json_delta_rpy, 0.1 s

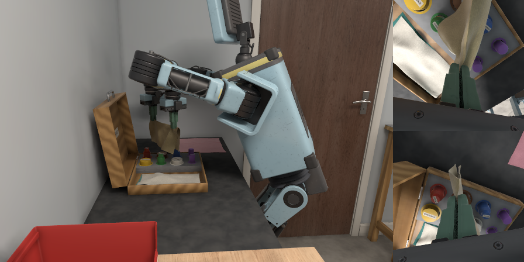R 528 5 1011, 0 -1 -100, -54 -84 1, 2. L 380 96 1010, 0 0 -100, -53 -85 0, 2. Base. Camera -96 1188 1332, 31 -91 -28, -95 -32 0

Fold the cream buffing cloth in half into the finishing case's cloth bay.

{"right": {"position": {"x": -5.3, "y": 9.4, "z": 0.2}, "rotation": {"roll": 0.0, "pitch": 0.0, "yaw": 2.1}, "grip": 0.00}, "left": {"position": {"x": -8.5, "y": 3.5, "z": 0.0}, "rotation": {"roll": 0.0, "pitch": 0.0, "yaw": 2.1}, "grip": 0.00}}
